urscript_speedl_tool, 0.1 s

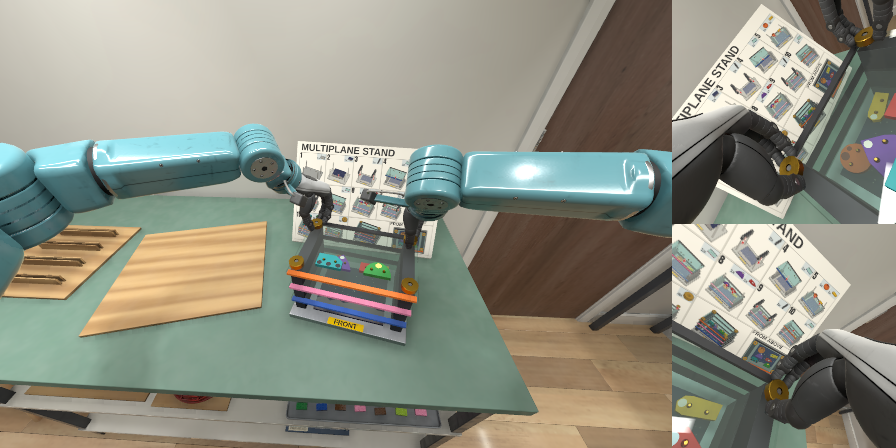R 162 341 369, 0 100 0, 47 0 88, 21, tips 13 29 124, 25 64 125, 7 66 125. L -45 341 424, -1 100 0, -62 0 -78, 21, tips 16 -28 124, 24 -64 125, 6 -65 125. Base. Head 4 39. Camera 507, 0 63 77, 100 0 0

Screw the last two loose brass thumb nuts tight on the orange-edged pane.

speedl(in_tool([0.000, 0.000, 0.000, -0.02, 0.02, 0.99]), a=5) # right
rq_move(239) # right
set_thumb([0.000, 0.000, 0.000]) # right
set_index([0.000, 0.000, 0.000]) # right
set_middle([0.000, 0.000, 0.000]) # right
speedl(in_tool([0.003, -0.002, 0.000, 0.04, 0.02, 0.99]), a=5) # left
rq_move(239) # left
set_thumb([0.000, 0.000, 0.000]) # left
set_index([0.000, 0.000, 0.000]) # left
set_middle([0.000, 0.000, 0.000]) # left
set_base([0.000, 0.000, 0.00])
set_head([0.00, 0.00])
